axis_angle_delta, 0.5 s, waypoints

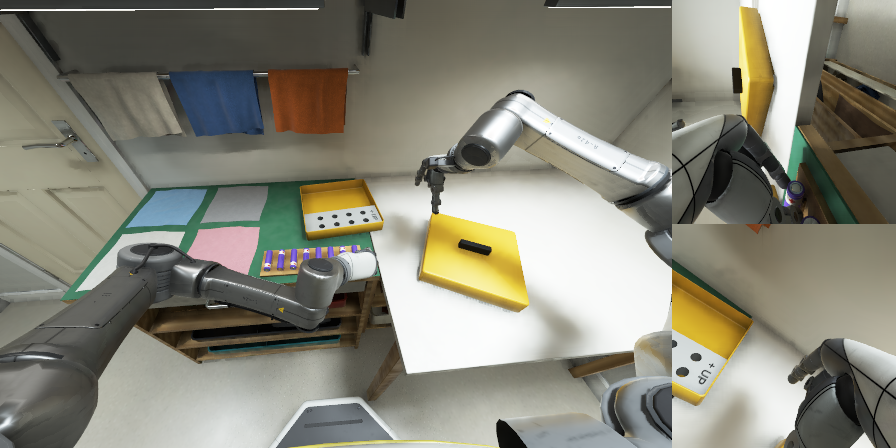R 612 -285 177, 0 0 -100, 100 0 0, 74, tips 9 -10 133, 17 112 134, 7 47 80, -11 44 71. L 512 -91 28, 76 1 -65, -1 100 0, 10, tips 15 -32 134, 16 -70 136, 7 -47 80, -11 -44 72. Base. Head -4 45. Camera 136 -7 564, 70 -4 -71, -6 -100 0

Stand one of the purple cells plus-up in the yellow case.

right position: 0.0 0.0 0.0; rotation: -0.79 -0.56 -0.24 0.1; gripper: 7.4; thumb: 0.0 0.0 0.0; index: 0.0 0.0 0.0; middle: 0.0 0.0 0.0; ring: 0.0 0.0 0.0
left position: 0.1 0.0 -0.5; rotation: -0.64 0.10 -0.76 0.1; gripper: 1.0; thumb: 0.0 0.0 0.0; index: 0.0 0.0 0.0; middle: 0.0 0.0 0.1; ring: 0.0 0.0 0.0
